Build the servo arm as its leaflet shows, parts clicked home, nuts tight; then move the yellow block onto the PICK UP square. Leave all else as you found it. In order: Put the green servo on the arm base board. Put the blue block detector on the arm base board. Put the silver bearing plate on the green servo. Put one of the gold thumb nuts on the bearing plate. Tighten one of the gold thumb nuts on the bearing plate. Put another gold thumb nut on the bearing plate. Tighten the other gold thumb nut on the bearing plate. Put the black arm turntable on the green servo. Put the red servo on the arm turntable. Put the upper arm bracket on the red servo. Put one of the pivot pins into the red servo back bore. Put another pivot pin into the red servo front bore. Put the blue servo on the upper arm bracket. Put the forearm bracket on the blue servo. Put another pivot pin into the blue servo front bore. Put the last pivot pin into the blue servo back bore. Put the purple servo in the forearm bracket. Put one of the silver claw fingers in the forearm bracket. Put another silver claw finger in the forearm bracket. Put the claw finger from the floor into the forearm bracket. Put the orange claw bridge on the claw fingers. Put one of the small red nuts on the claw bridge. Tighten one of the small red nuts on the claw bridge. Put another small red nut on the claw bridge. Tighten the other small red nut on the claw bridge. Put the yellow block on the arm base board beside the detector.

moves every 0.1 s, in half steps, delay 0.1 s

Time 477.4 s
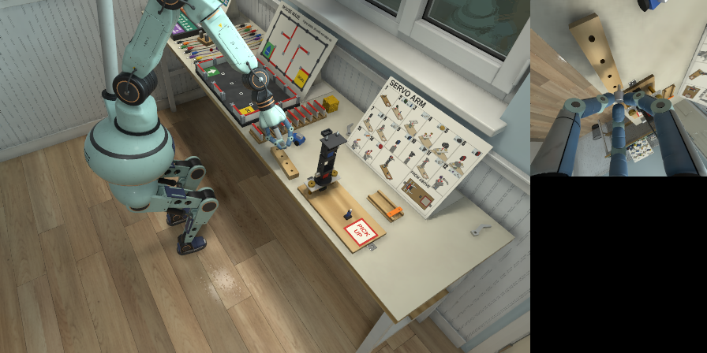C549 R519715484541585468580449467009t500485646i513508646m494503643e435599523

hold
hold
B504504500
B509508500
B510509500
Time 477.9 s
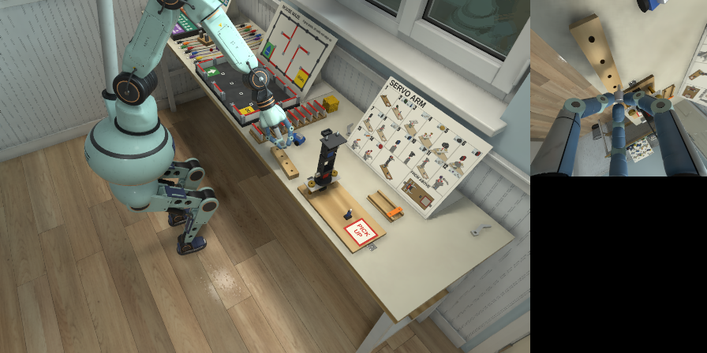C549 R519715485541585468580449467009t500485646i514508646m494503643e436599524

B506506500
R499500496
hold
hold
hold
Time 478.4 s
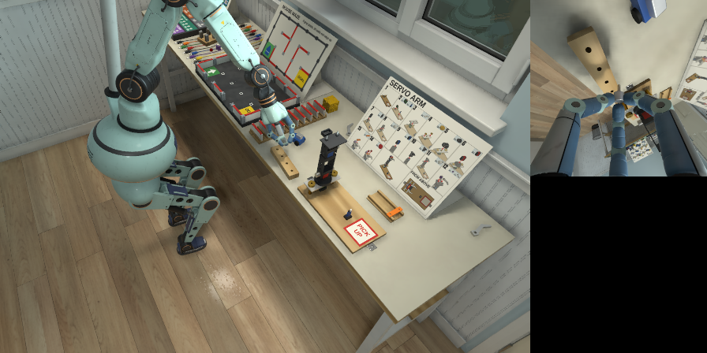C549 R521715488541585468580449467009t500485646i514508646m494503643e437599527

hold
hold
R503494489509504494500
R506490478516508490500
R507488473517510487500
R506488478518510489500
